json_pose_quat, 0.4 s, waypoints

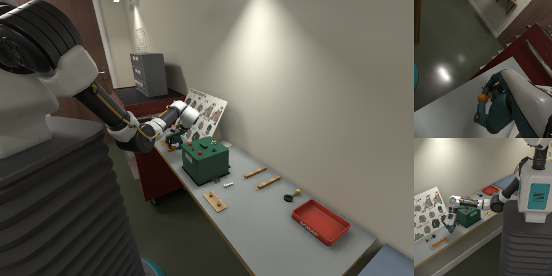R 504 -138 838, 0 1 -100, 22 98 1, 7, tips 18 31 106, 19 61 108, 7 44 63, -10 42 57, -22 41 52. Base. Camera -262 -600 1333, 84 31 -44, 33 -94 -3
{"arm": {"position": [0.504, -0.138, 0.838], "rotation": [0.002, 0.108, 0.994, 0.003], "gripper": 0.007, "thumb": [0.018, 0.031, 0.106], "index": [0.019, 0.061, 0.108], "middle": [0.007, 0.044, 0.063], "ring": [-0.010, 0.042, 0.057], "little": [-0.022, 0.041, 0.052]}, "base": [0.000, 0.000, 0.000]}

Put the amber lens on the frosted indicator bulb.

{"arm": {"position": [0.488, -0.193, 0.924], "rotation": [-0.003, 0.190, 0.982, 0.004], "gripper": 0.000, "thumb": [0.018, 0.038, 0.103], "index": [0.020, 0.053, 0.104], "middle": [0.007, 0.045, 0.062], "ring": [-0.011, 0.043, 0.056], "little": [-0.022, 0.042, 0.051]}}
